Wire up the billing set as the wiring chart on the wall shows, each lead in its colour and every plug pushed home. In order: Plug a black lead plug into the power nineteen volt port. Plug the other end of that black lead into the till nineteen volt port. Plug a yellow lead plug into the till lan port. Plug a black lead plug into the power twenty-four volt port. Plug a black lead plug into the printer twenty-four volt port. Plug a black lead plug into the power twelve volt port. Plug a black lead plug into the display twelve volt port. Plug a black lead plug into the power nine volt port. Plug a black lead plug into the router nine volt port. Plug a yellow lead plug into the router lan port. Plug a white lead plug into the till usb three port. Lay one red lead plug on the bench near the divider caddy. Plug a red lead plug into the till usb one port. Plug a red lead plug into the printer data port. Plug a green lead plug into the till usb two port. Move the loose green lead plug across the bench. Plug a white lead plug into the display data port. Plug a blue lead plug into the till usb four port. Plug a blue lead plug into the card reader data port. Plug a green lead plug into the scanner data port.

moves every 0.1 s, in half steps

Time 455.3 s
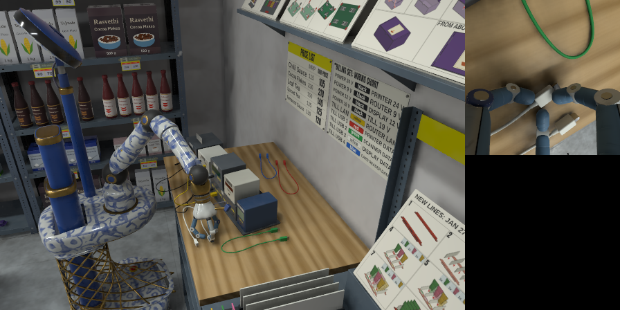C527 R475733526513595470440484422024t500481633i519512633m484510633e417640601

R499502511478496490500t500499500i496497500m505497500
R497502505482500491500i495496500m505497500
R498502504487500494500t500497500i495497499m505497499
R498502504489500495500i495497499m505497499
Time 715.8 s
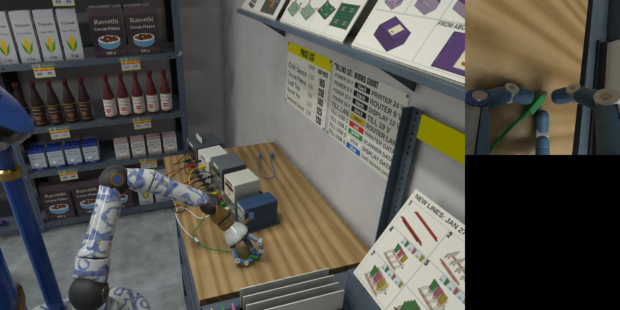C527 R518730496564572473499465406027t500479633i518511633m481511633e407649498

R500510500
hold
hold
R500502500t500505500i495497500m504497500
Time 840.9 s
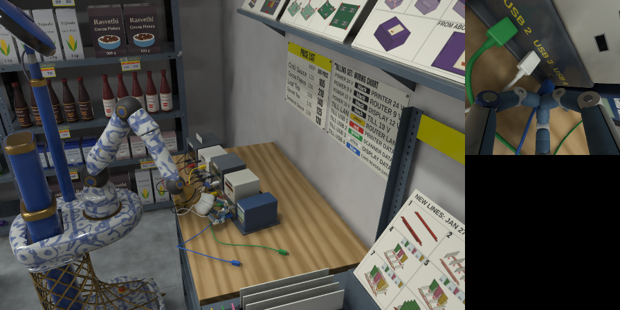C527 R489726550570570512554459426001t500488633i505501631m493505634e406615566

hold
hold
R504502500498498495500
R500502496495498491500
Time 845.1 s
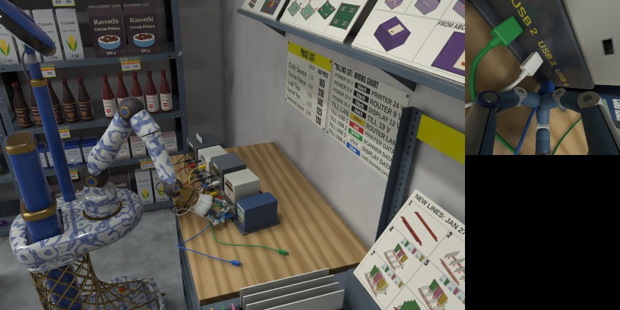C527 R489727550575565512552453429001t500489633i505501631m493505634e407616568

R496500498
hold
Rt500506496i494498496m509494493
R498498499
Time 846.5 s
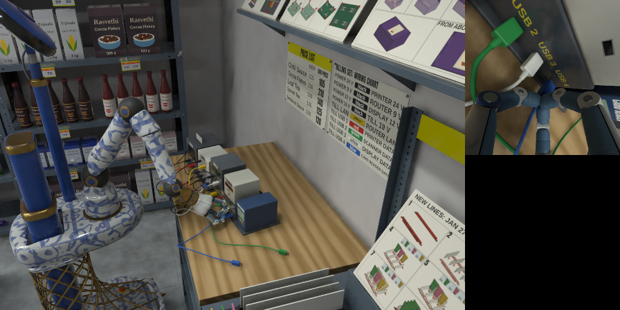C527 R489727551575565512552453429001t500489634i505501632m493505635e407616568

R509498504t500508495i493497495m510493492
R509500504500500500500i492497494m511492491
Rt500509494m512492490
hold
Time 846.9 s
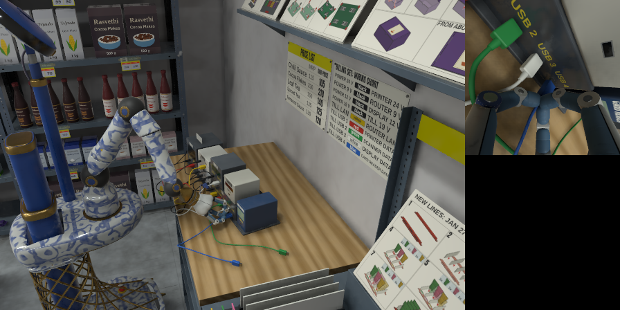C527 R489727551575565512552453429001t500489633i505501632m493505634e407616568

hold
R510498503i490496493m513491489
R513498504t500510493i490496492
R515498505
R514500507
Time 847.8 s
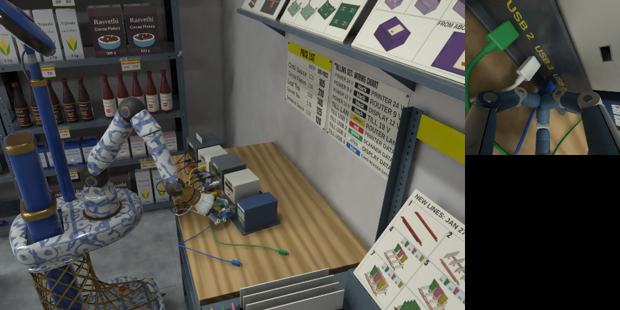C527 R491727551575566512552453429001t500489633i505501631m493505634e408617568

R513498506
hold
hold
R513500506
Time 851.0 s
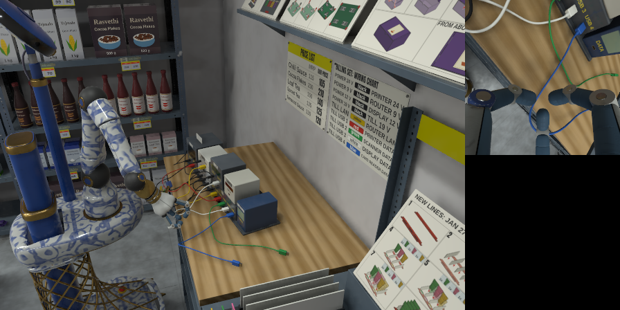C527 R450716532557581515561471426019t500482632i515509633m484509632e377604561

R501500498
hold
hold
B499499500
B497494500
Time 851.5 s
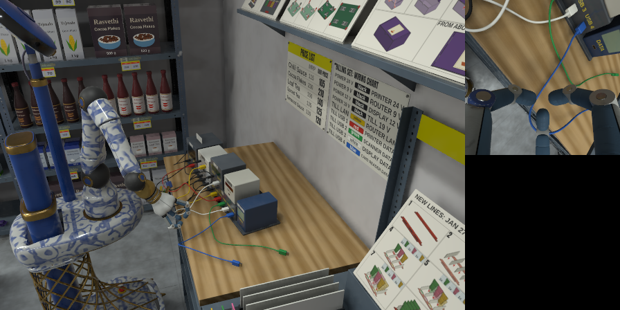C527 R450716531557581515561471426019t500482632i515509633m484509632e377604561

B495487500
B492481500
B489475500
B486470500
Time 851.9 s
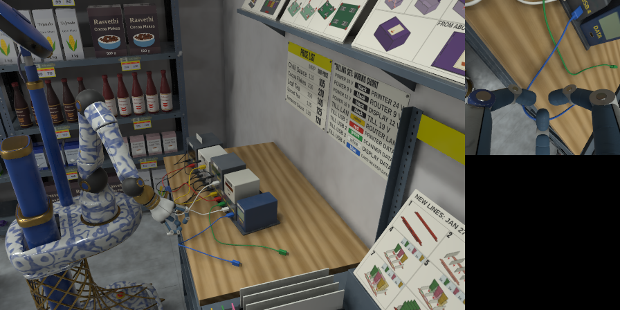C527 R450716521557581515561471426019t500482632i515509633m484509632e377604552

B484466499
B483462499
B483460500
R500500500 B481458500
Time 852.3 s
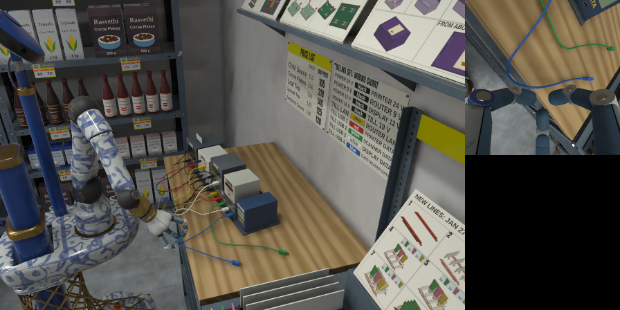C527 R451716502557581515561471426019t500482632i515509633m484509632e378604534

B481458499
B482458499
B482460500
B483463500
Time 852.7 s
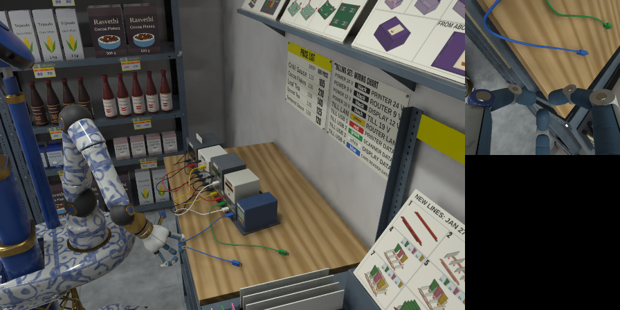C527 R452716482557581515561471426019t500482632i515509633m484509632e378604514

B486468500
B488473500
B490479500
B493484500
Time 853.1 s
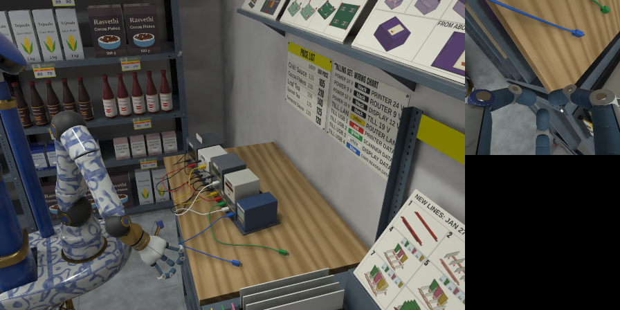C527 R452716470557581515561471426019t500482632i515509633m484509632e378604501

B496491499
hold
hold
hold
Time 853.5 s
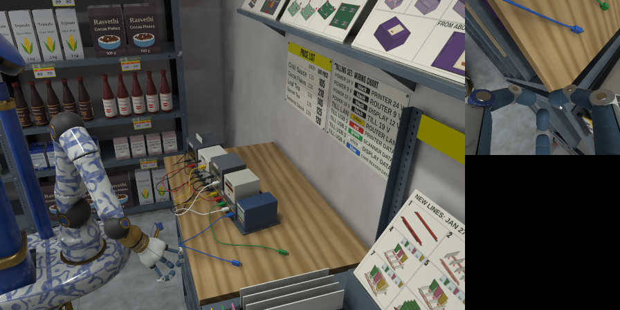C527 R452716469557581515560471426019t500482632i515509633m484509632e379604498

hold
hold
hold
R500506500e500506500
R500520500e500520500
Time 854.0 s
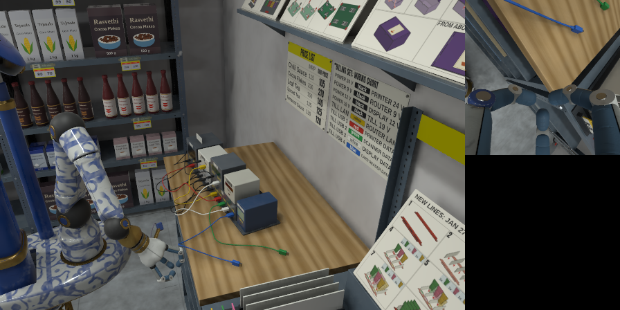C527 R452716469557581515560471426019t500482632i515509633m484509632e379604498

R500536500e500536500
R500546500e505544498
R500552500e511544496
R500546500e505542498
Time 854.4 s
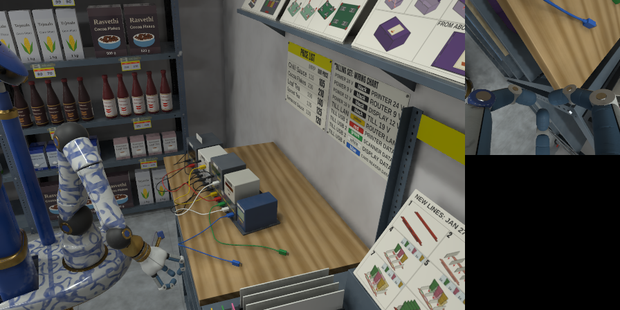C527 R452726469557581515561471426019t500482632i515509633m484509632e380613498

R500542500e500540500
R500538500e497540501
R500538500e497540501
R500534500e495538502
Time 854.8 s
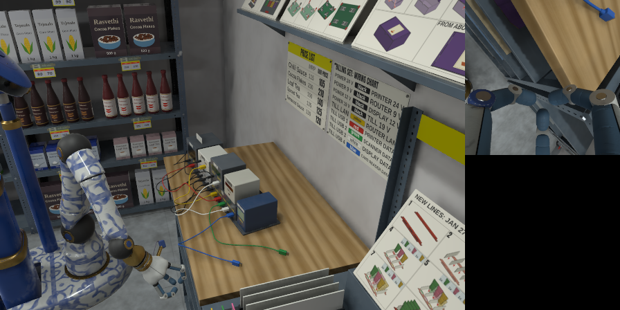C527 R452734469557581515560471426019t500482632i515509633m484509632e380622498

R500524500e489534504
hold
hold
R500500500
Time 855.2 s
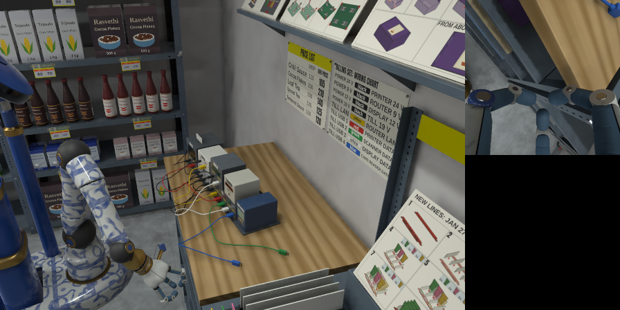C527 R452738469557581515560471426019t500482632i515509633m484509632e378626499

hold
hold
R523492516489500513500t500496500i503502500m497501500
R549482531480502523500
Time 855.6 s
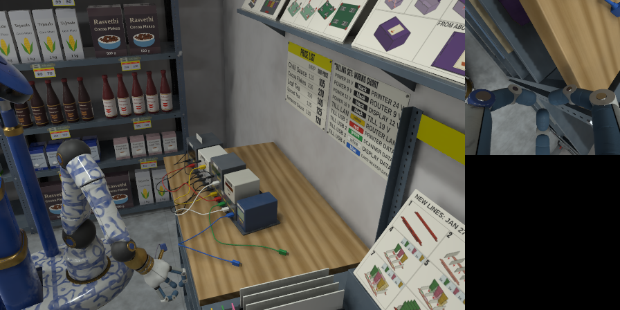C527 R453738470554583512562471427021t500482632i516509633m484509632e378626500

R562476537475506528500
R561474534476506526500
R559474533476508526500
R559476533477510529500
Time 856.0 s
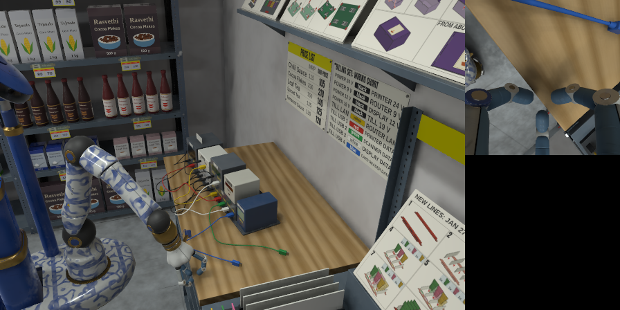C527 R467732477536593495565471430026t500479632i518510633m482510632e383627506

R558478531478510527500
R558478531476512526500
R558476533478512527500
R559478533480512528500
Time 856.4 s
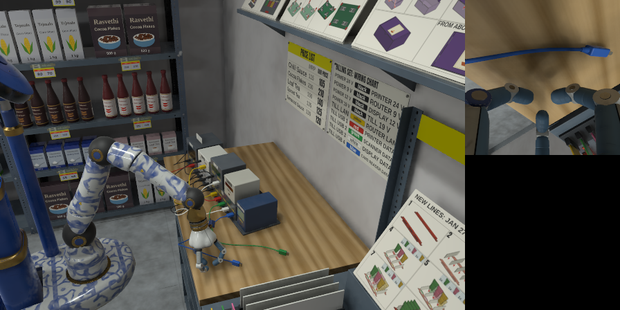C527 R479727484515596477565473429026t500478632i518510633m482510632e398633516

R558480531480512528500
R558480533481514526500
R552482530481514524500
R548486526484512523500
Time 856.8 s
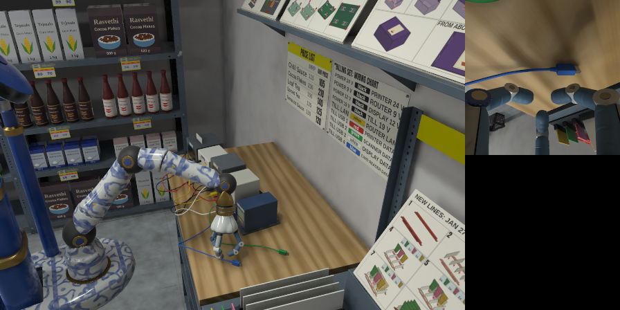C527 R491722490493592462563475427026t500478632i518510633m482510632e417647524

R537490520489510519500
R527494513491508513500
R513498506
R504500500
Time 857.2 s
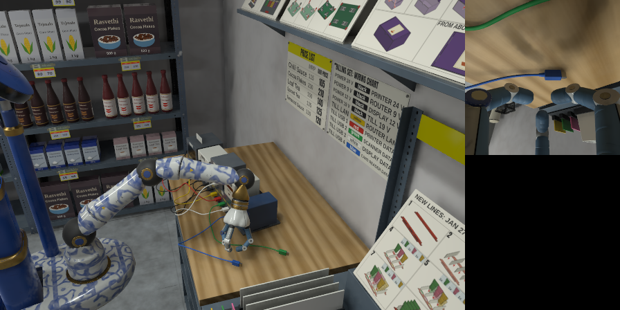C527 R497720493481588457562476425026t500478632i518510633m482510632e428659526

R499500497
hold
hold
hold
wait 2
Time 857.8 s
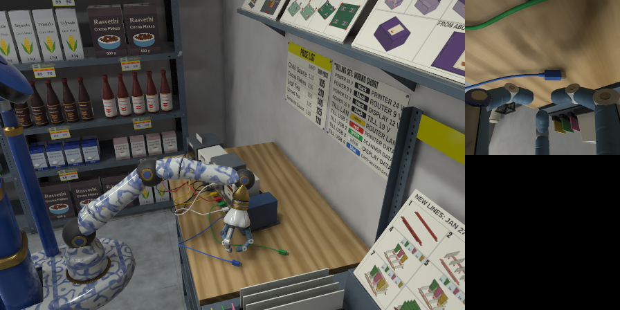C527 R497720493481588457562476425026t500478632i518510633m482510632e428659526

R498500499
hold
hold
hold
R513502504499502502500
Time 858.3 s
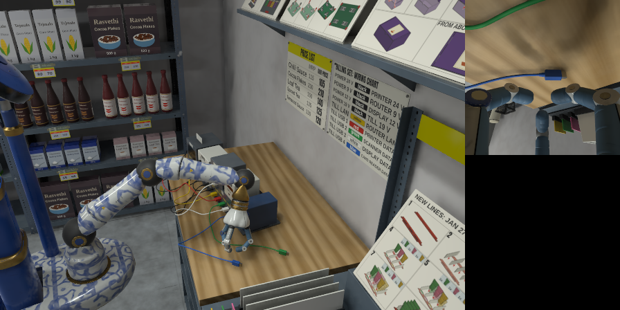C527 R497720493481588457562476425026t500478632i518510633m482510632e428659526

R524504510499504502500
R524506510500504500500
R516502508
R509502504
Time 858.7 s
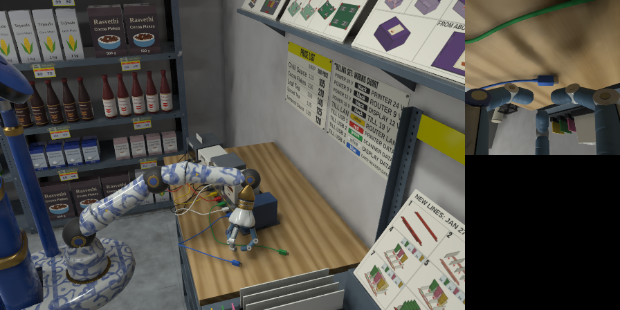C527 R502721495480588457560476423026t500478632i518510633m482510632e433666524

R504502502
hold
hold
Rt500506503i492496502m508496502
Rt500508508
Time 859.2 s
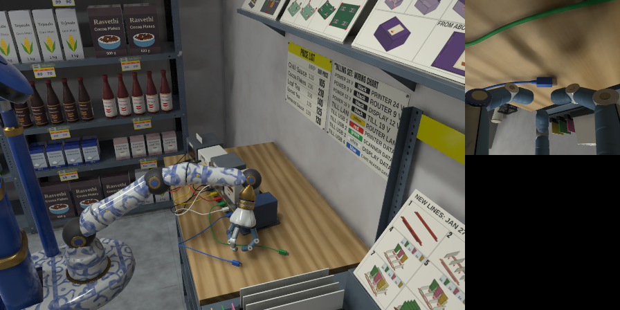C527 R502721495480588457560476423024t500480633i517510634m483510633e433666524

Rt500509507i492495502m508496502
Rt500512503i492495501m508495501
Rt500514499i492495501m508495501
Rt500510499i492495501m506496502
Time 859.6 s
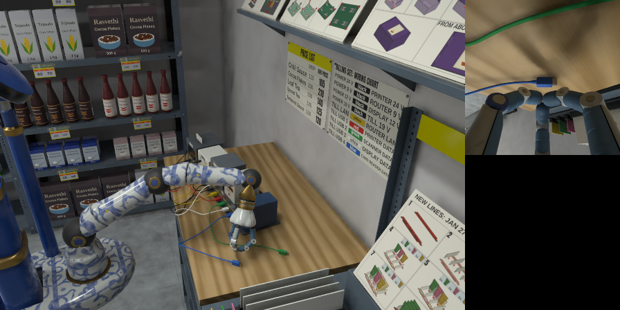C527 R502721495480588457560476423003t500491640i508505636m491505636e433666524

Rt500506500i492495500m503498503
Rt500504499i493496500m501499503
Rt500504499i496497502m499500504
Rt500504499i497498502m498501504
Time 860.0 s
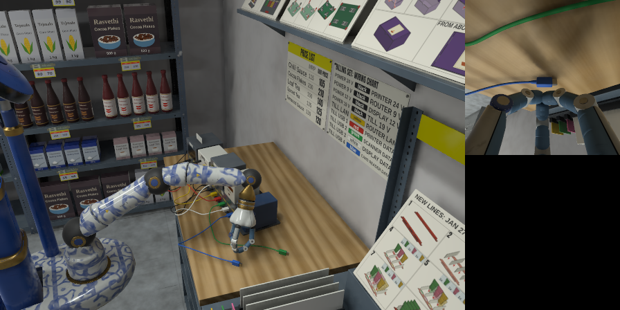C527 R502721495480588457560476423000t500493643i506504642m492505641e433666524

Rt500502500i499499502m497502504
Rt500500502i501499503m497502504
R500502500t500499502i501500503
R500514500
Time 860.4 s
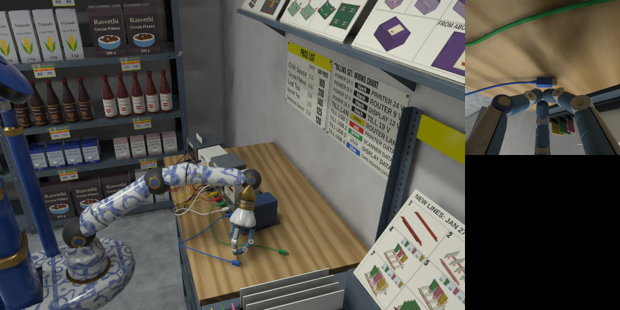C527 R502722495480588457560476423005t500492646i507505646m488507647e433666524

R500528500
R500528500
R499522497i500499500
R498514495
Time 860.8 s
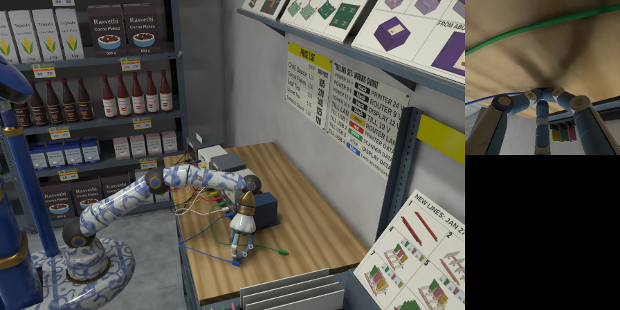C527 R502727495480588457560476423005t500492647i507505647m488507647e433667525

R497506492
R496504494
R497506496
hold
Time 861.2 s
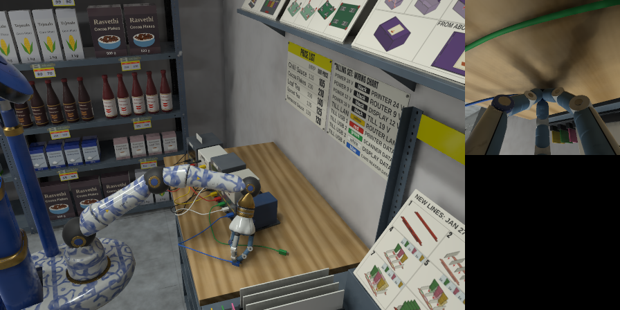C527 R501728494480588457560476423005t500492647i507504647m487507647e433666525

Rm501499499
Rm503498499
Rm504497498
Rm505497498
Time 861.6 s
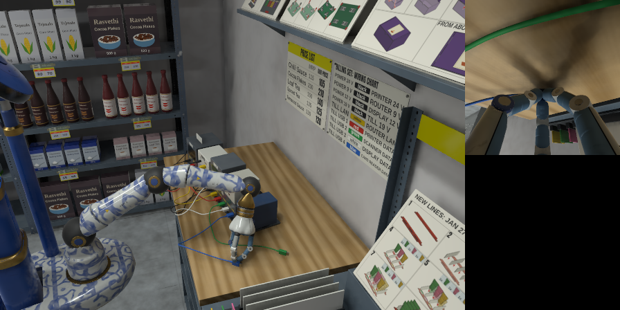C527 R501728494480588457560476424005t500491647i508504647m488507647e433666525

Rm505497498
R500500496512500495500i498500499m505497498
R497498492528500489500
R495496488535500484500
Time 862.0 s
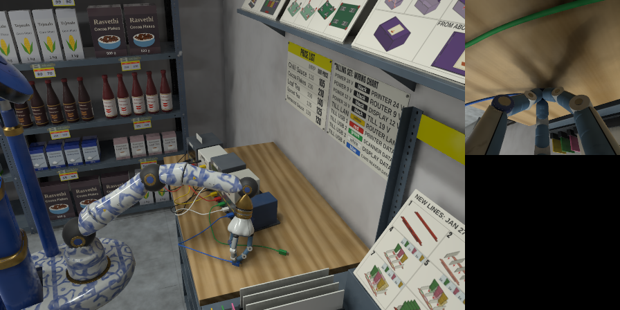C527 R501728493485594469559483421004t500491647i508504647m489506646e431662522

R495498488535500484500i497500499m505498499
R495498488537500484500i496501499m504499500
R495500487537500484500t500501500i495501498
R496502489535500484500i494501498m503500500
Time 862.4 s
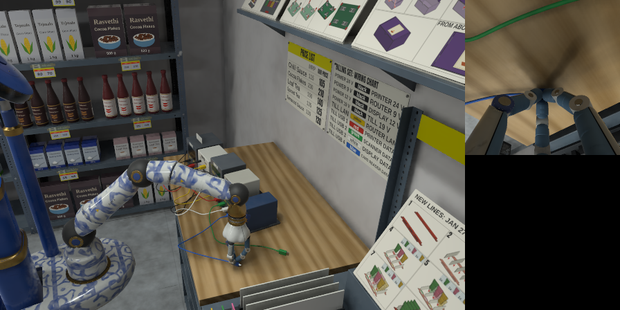C527 R500727491497600494557497418004t500492647i506504646m488507648e424652513

R496502489535498484500m503500499
R496502489537498484500i497500499m504500498
R495500487537500484500i499499500m505499497
R496500489526500488500i501498501m505499496
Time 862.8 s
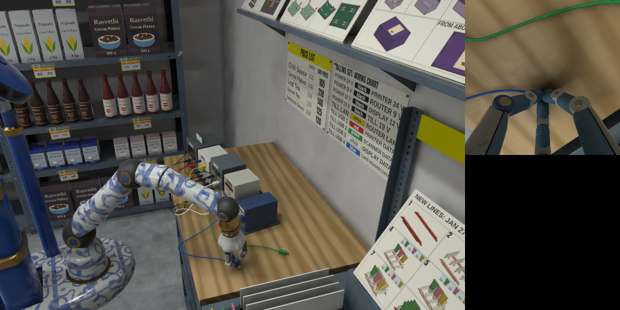C527 R500727489509598519558510419002t500492647i506505646m490507646e419647503

R497500492514500494500i502498501m504499496
R495500491506500496500m500499498
R495500491503500499500i501499499m496500501
R495500491i500500499m496501503
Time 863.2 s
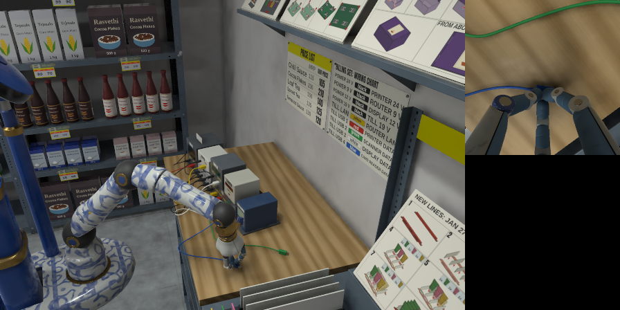C527 R499727488511597523558513420002t500492647i507504647m491506644e418646500

R498506495
R497508496488500505500
R500506500477500511500
R501502503476500517500
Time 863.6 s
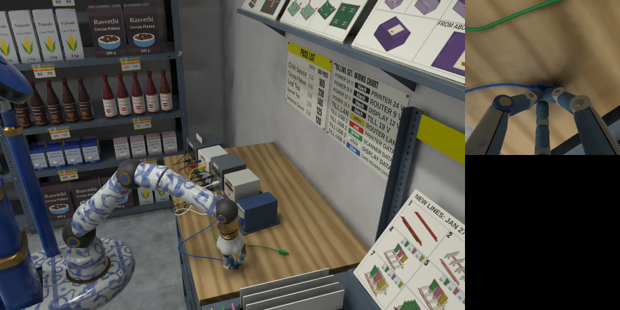C527 R498728487505599513558508419004t500492647i507504646m488507647e419647503

R502502501482498523500t500500499
R503502499489500517500
Ri499499501
Rt500501500i500500502
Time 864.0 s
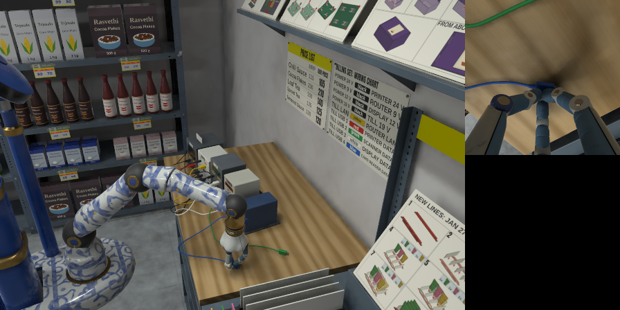C527 R498728487496600507557508418004t500491646i506504646m488507647e424651505

hold
Rt500501500i501501502
R499506502497500501500t500485500i498499490m509495486
R499516502493500501500t500470494i498499486
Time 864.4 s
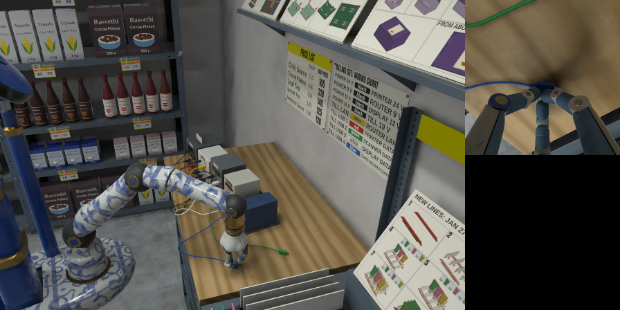C527 R498728487496600506557507418003t500485646i505502642m492504640e424651506

R501522503490498502500
R499520502
R500510500t500497496
R500506500t500503494
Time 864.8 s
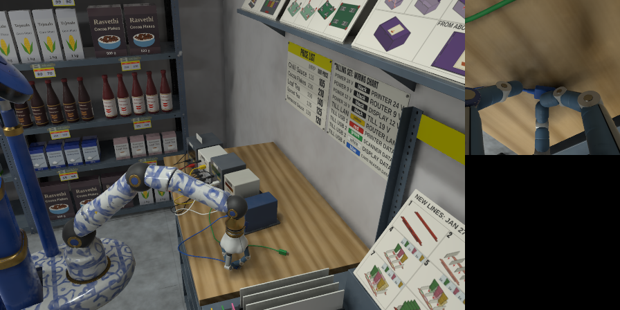C527 R498731487495600502558504419017t500463640i507501634m494502633e425652507

R500506500t500505493m502499499
Rt500506494m501500499
Rt500506496
Rt500504498i498501499
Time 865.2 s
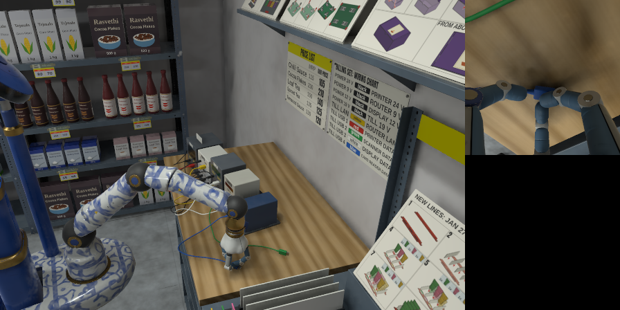C527 R498731487495600502558504419012t500470633i506501633m494502633e425652507

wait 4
Rt500496502i499501499m500500499
Rt500499501i496499497m503498497
Rt500502500i493498495m506497495
Rt500506498i491497494m508496494
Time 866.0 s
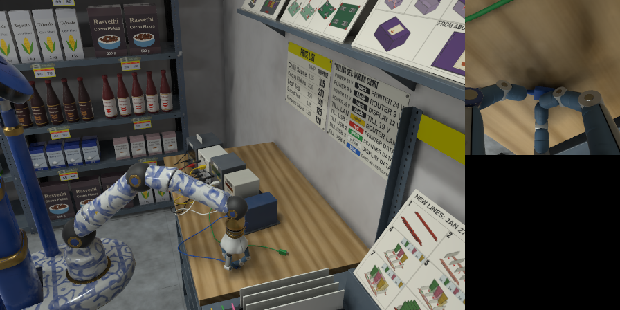C527 R498732487495600502558504419012t500470633i506500631m494502631e425652507

hold
Rt500498500i500502502m500501502
Rt500497501
Rm500502502
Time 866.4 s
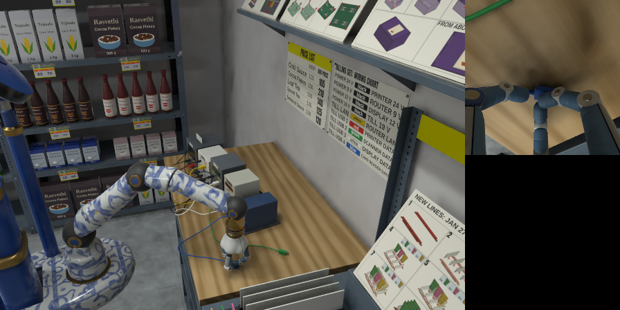C527 R498732487495600502558504418011t500472632i506499632m494501632e425652507

Ri500503501m500501501
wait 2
Rt500497501i500502499m500501499
Rt500500501i496500496m503499496
Rt500503499i493498494m506497494
Rt500505498
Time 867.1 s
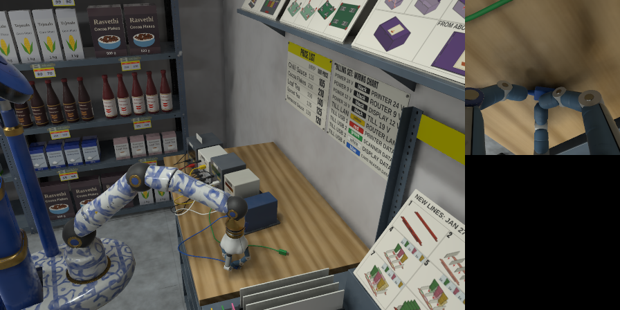C527 R498732487495600502558505418011t500471633i506500630m494501630e425652507

hold
Ri494499496
hold
Ri495499496m505499496
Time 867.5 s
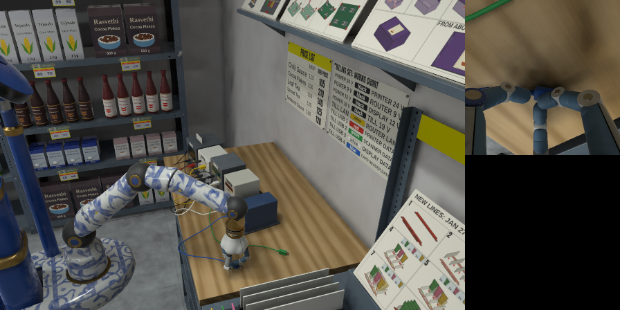C527 R498732487495600502558505418009t500474632i506499630m494500629e425652507

hold
hold
Rm504499497
Ri497498497m503499497
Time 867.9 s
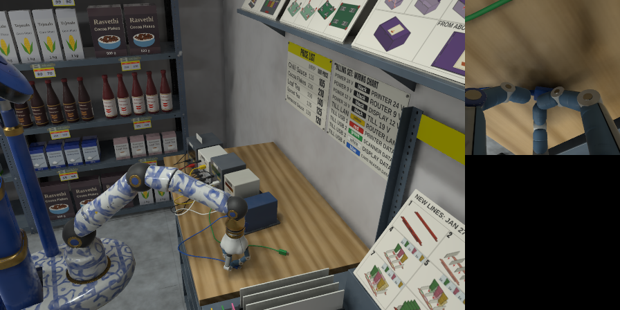C527 R498732487495600502558505418009t500475632i506498629m494499629e425652507

R499496502i502501499m499501499
R496494503t500502501i510508503m489506503
R495496502t500504501i517513504m482510504
R493498501499502497500m485511504
